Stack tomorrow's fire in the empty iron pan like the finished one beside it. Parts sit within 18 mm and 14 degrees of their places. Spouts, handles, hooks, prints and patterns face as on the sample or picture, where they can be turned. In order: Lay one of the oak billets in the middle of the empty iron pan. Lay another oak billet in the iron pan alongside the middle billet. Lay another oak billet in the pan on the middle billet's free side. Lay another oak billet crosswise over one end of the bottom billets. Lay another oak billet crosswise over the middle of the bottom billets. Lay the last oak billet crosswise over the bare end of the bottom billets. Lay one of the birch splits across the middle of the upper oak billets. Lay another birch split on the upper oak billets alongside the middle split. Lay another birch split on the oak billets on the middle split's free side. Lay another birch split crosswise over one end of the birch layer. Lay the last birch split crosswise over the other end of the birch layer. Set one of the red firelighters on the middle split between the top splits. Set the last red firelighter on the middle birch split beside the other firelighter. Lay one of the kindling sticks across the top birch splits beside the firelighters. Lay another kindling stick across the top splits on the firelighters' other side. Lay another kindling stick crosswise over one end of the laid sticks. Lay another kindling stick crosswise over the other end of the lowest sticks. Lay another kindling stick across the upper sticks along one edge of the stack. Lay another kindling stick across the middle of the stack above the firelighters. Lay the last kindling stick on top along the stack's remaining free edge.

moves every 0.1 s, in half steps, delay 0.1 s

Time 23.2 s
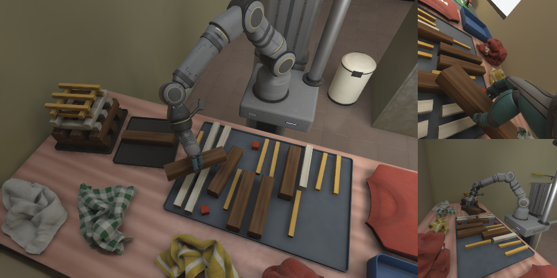C552 R482667360501600500532500405037t513515604i518564605m503564605e524596436

R372514563502540501500
R372520563500540500500
R373524564499538502500
R378534561499536502500
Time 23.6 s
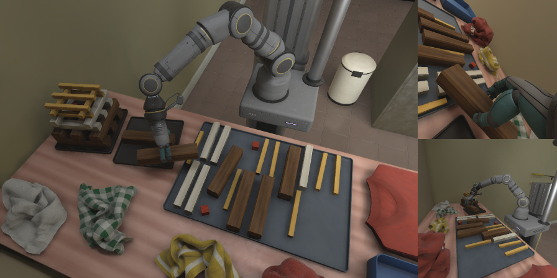C552 R460669371501600500509500400037t513515604i517564605m503564605e517600438

R389546556499534502500
R412554543500526500500
R444556528502518501500
R470544513t501523494i500485497
